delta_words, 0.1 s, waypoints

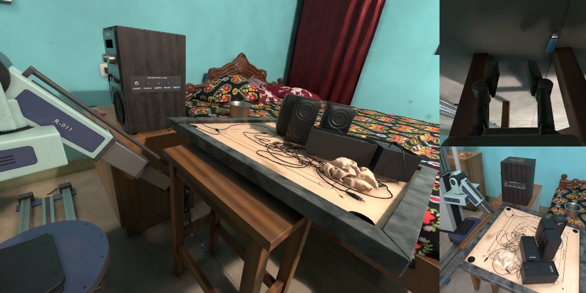R -107 820 720, 18 94 -30, 82 3 57, 40. Base. Camera 930, 3 41 91, 100 -7 0

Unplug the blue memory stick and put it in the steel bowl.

R right 60 down 51 away 18 tipnear 3 tipright 3 B500500500
